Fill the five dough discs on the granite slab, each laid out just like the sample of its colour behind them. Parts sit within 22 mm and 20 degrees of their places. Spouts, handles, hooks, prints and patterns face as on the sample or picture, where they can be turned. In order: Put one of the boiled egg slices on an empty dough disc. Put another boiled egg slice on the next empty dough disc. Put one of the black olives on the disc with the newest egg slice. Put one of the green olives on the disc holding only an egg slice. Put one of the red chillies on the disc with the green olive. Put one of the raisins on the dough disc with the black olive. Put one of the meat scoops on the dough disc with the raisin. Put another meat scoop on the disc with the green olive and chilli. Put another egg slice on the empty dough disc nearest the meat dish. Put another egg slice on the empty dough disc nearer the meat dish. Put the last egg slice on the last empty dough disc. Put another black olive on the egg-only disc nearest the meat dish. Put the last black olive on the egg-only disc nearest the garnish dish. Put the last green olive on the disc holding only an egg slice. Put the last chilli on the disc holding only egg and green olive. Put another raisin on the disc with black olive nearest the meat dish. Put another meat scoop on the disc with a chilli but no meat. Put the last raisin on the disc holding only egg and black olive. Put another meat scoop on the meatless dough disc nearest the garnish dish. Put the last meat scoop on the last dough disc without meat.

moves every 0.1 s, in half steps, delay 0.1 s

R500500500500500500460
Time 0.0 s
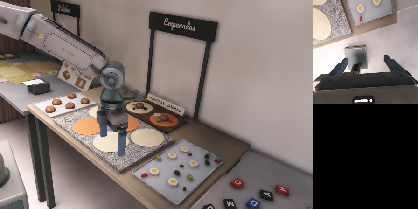C525 R475612412500600500560500420110e395519405

R503502501500500500460
R505502502500500500460
R517510505500500500473
R533520509
R553534517
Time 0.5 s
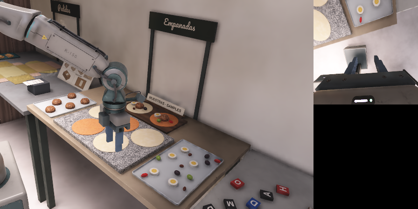C525 R479614413500600500560500420050e399520405

R568546523
R577558526
R583568525500500500500
R584572527
R584572527
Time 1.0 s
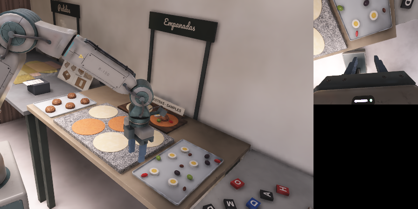C525 R500630420499600500560500420050e423532409

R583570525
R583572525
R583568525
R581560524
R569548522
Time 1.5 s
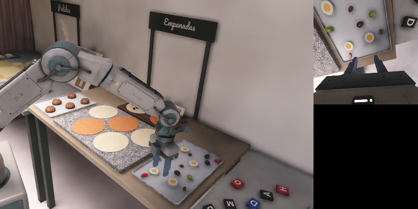C525 R522648427499600500560500420050e444552414

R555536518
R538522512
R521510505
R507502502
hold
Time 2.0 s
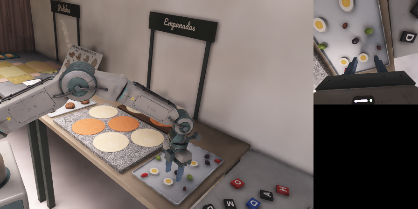C525 R531654430500600500560500420050e451562416

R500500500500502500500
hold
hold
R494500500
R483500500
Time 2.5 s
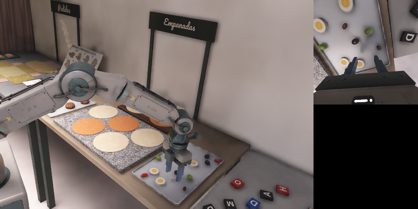C525 R530654430500600500560500420050e451562416

R467498501
R454498502
R453504500
R464512500
R479522501
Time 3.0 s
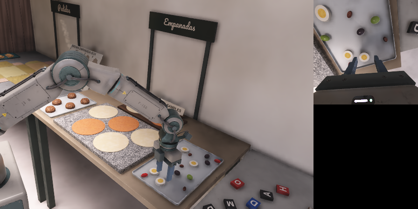C525 R520655430500600500560500420050e446554415

R490530501500500500497
R496532499
R500528500500500500497
R500520500
R502512499
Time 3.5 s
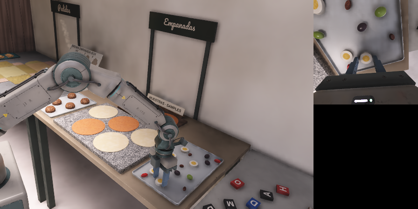C525 R519663430500600500560500420044e447556416

R500506500
hold
hold
R500500500500500500497
R500500500500500500496
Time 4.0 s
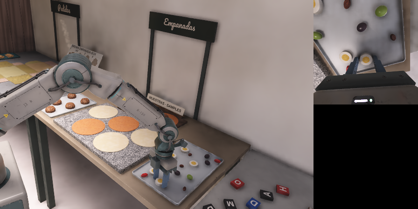C525 R519663430500600500560500420041e448557416

hold
R500500500500500500497
hold
R500500500500500500497
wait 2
R500498500
R500492500
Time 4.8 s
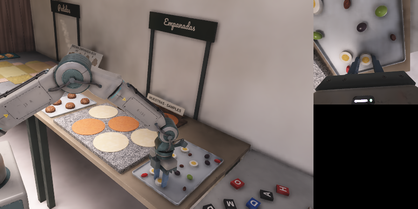C525 R519663430500600500560500420037e448557416

R500482500
R500466500
R500458500
R500462500
R500472500
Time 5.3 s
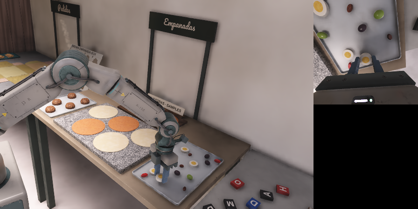C525 R519656430500600500560500420037e445553416

hold
R500496500
hold
hold
R496496501
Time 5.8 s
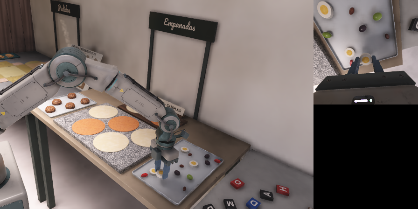C525 R519654430500600500560500420037e444552415

R490490508
R476490523
R462492537500502500500
R445494554500504500500
R430496565500504500500
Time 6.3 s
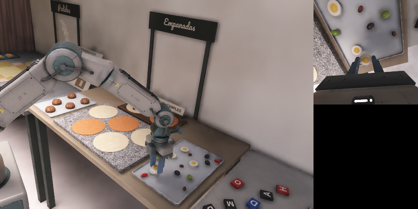C525 R511652438500600500558500419037e439547419

R423498574
R421500577500504500500
R421500577
R421500575501504502500
R421500575501504502500
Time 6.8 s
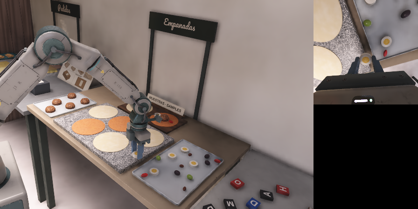C525 R490652458500600500556500417037e427539428

R421498575500504500500
R419498578498504501500
R421498577
R421500577500504500500
R421500575
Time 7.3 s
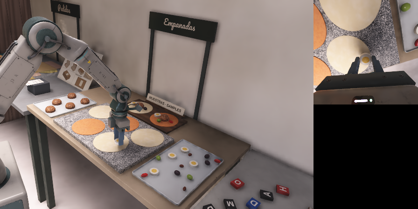C525 R468652479500600500553499415037e416535438

R421500575501504502500
R421500575501504502500
R421500575500504500500
R419500576
R421500577500502500500
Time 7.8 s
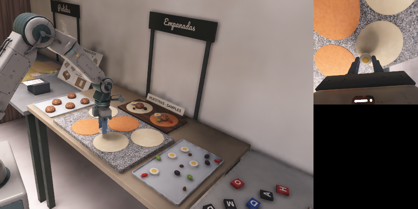C525 R446652499500600500550500413037e406535448

R421500577500504500500
R421500575500504500500
R423500574503504501500
R431506567503504501500
R440514558500504500500
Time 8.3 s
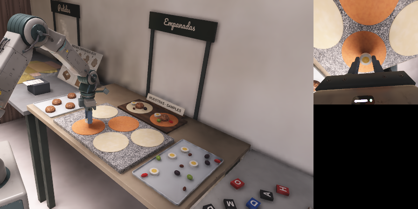C525 R426652519500600500547500412037e397538458

R456524543
R473530525
R489526510
R495520504
R498510501
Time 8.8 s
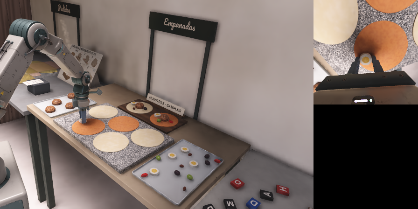C525 R419659526500600500546500411037e395543464

R500504500500502500511
R502502499
R502502499500500500500
hold
hold
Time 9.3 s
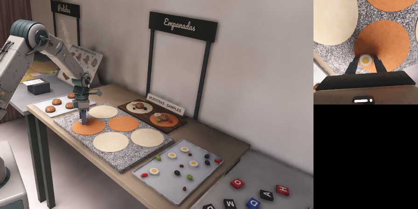C525 R419659526500600500545500411048e395543464

hold
R501490497
R503480497500502500500
R513470489500504500500
R526468478500508500500
R543476461500514500500
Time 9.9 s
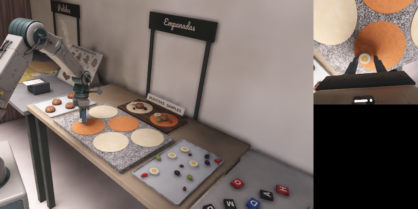C525 R421655524500600500543500410048e395540461

R560488447500516500503
R573498436500518500500
R580500431500518500500
R581500431500518500500
R581500429500518500500
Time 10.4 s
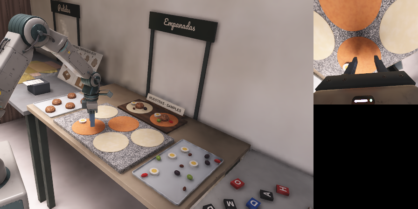C525 R438652508500600500529500404051e403537453

R581500429500518500500
R581498429500518500500
R581498431500518500500
R581500431500518500500
R581500429500518500500
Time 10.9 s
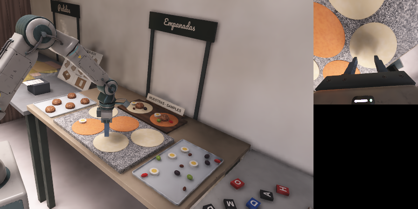C525 R460652489500600500512501401051e412537445

R581500429499518498500
R581500429499518498500
R579500429500518500500
R581500429500518500500
R581500429498518501500
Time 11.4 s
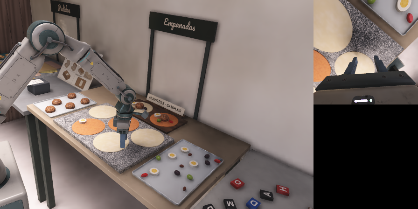C525 R482652470500600500495500400051e422540439

R580502431500518500500
R580502431500518500500
R579502429500518500500
R575504435499518498500
R560506447499516498500
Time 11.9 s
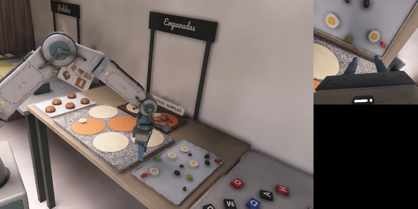C525 R504653451499600500478500402051e434547432

R545506460500514500500
R527506475500510500500
R515504488
hold
hold
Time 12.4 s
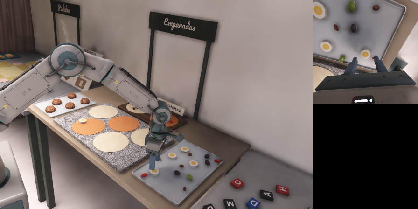C525 R513654444500600500469500405051e439551430

hold
R500508500
R500518500
R502528499
R503532501500502500497
R501530502
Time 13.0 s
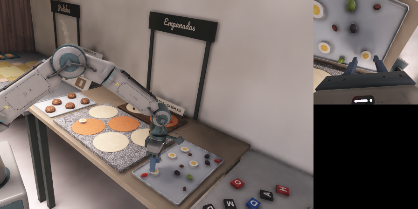C525 R513658444500600500469500405051e441554431

R500524500500500500497
R499518498
R500510500
R500504500
hold
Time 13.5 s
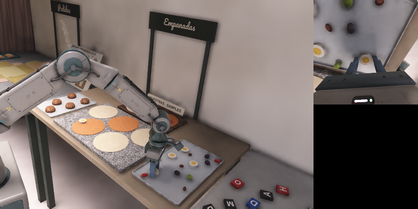C525 R513663444500600500469500405045e442556432

R500500500500500500497
R500500500500500500496
hold
R500500500500500500497
hold
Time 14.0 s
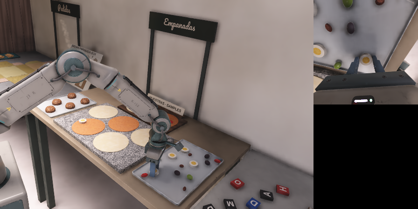C525 R513663444500600500469500405038e442556432

R500498500500500500497
hold
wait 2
R500492500
R500482500
R500468500
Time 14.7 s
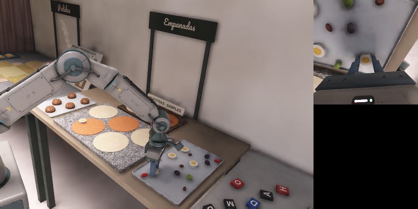C525 R513662444500600500469500405037e442555431

R500460500
R500462500
R500472500
R500486500
hold
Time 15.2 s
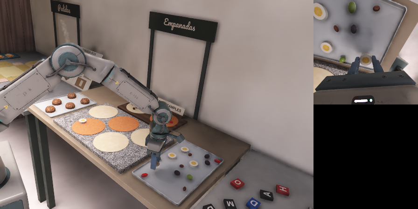C525 R513654444500600500469500405037e439551431

R500498500
hold
hold
R497496503
R490492508500502500500
R476490521500504500500
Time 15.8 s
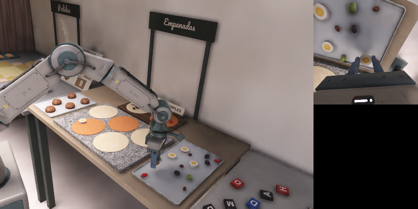C525 R513652445500600500468500405037e438550431

R458492536500506500500
R439496554500508500500
R427498562499510498500
R419500569500510500500
R415500571500510500500
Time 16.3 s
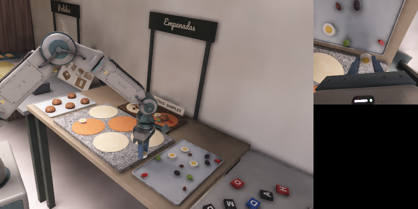C525 R496652459500600500461500408037e427543438

R416498573500508500500
R416498573500508500500
R416500573500510500500
R416500573500510500500
R415500571501508502500
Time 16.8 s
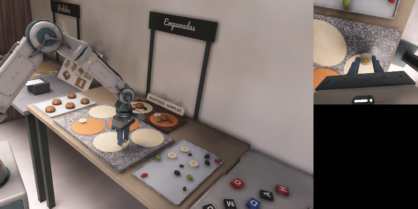C525 R473652479501600500453500412037e413538446

R419500569501508502500
R425506565500510500500
R434514558500510500500
R451524541500506500500
R470530523500504500500
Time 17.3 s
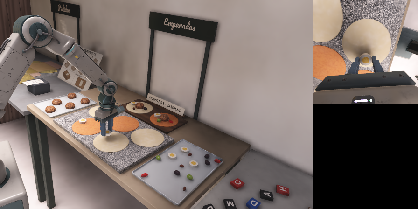C525 R454654494500600500447500415037e403537453

R487526511
R495518504
R500510500
R502506499500500500511
hold
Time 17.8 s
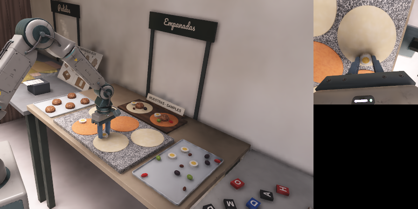C525 R452659496500600500446500416047e404539456

hold
hold
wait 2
R500490500
R503480497
R514470491
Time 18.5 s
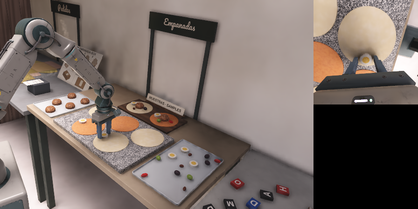C525 R453657496500600500446500416048e403539455

R528468484
R549478470
R566490459501502502484
R580498450
R587500446500500500500
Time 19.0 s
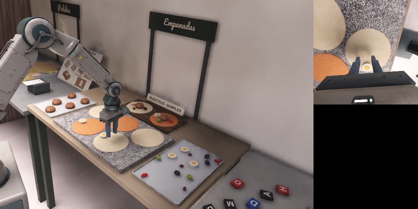C525 R467652487500600500445500417032e410539450

R588500443
R589500445
R589500445
R589502445
R589500445
